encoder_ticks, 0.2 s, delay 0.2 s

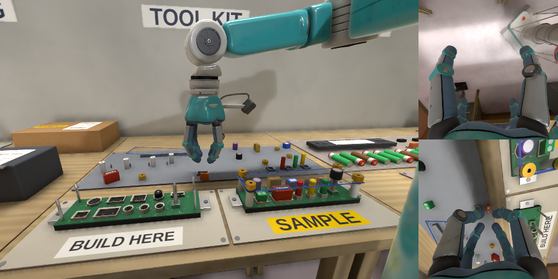R joints 74 78 -75 120 91 -79 -26, 397 -315 915, 1 0 -100, 10 99 0, 23, tips 0 -18 123, 19 0 123, 0 18 123, -19 0 124. L joints 89 103 -54 119 -59 108 -46, 311 398 1148, 0 0 -100, 0 -100 0, 126, tips 0 73 123, 73 0 123, 0 -73 123, -73 0 123. Torso joints 421. Base. Head -46 17. Camera 142 -67 1059, 67 -69 -29, -72 -70 0
2886,2936,1198,3415,3080,1148,1751,23,0,-18,123,19,0,123,0,18,123,-19,0,124,3057,3217,1437,3401,1382,3271,1522,126,0,73,123,73,0,123,0,-73,123,-73,0,123,421,0,0,2048,1527,2241

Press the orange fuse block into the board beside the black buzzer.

2874,2929,1193,3414,3064,1158,1755,23,0,-19,123,19,0,123,0,18,123,-19,0,124,3057,3217,1437,3400,1382,3271,1522,126,0,73,123,73,0,123,0,-73,123,-73,0,123,421,0,0,2048,1528,2241
